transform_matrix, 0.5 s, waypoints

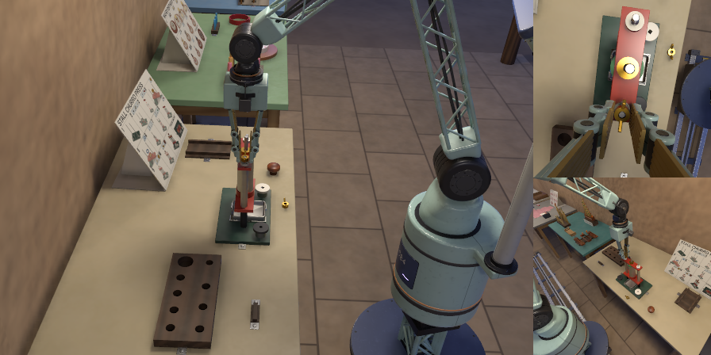R 618 -205 290, 0 0 -100, -96 27 0, 24. Base. Camera 932 1166 1185, -22 -79 -57, -97 24 4
matrix: -0.266 -0.964 -0.001 0.618 -0.964 0.266 0.002 -0.205 -0.001 0.001 -1.000 0.290; gripper: 0.024
base: 0.000 0.000 0.000

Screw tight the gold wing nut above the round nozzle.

matrix: -0.265 -0.964 -0.001 0.608 -0.964 0.265 0.001 -0.210 -0.001 0.001 -1.000 0.294; gripper: 0.052
